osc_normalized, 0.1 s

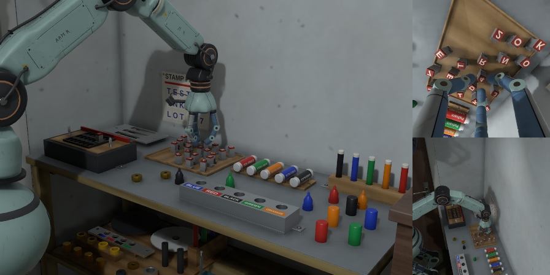R 572 18 58, 0 0 -100, 99 17 0, 25, tips 0 -21 147, 18 11 147, -18 11 147. Base. Camera -409 -1071 517, 65 70 -29, 74 -68 1

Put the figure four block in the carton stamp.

[0.009, 0.004, -0.033, 0.000, 0.000, 0.000, 0.64, 0.000, 0.000, 0.000, 0.000, 0.000, 0.000, 0.000, 0.000, 0.000, 0.000, 0.000, 0.000]
